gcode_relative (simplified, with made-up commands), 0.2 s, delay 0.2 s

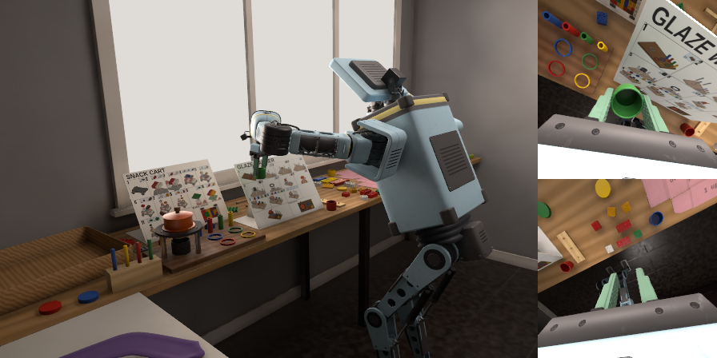R 377 -351 320, 0 0 -100, -26 -97 0, 31. L 519 345 245, 18 3 -98, 22 -97 1, 49. Base. Camera -683 1469 584, 70 -68 -22, -71 -71 -4

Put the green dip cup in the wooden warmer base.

T2 G91 G1 X0.0 Y0.0 Z0.0 A0.0 B0.0 C0.0 S46.1
M100 (base) -0.3 -1.4 0.0
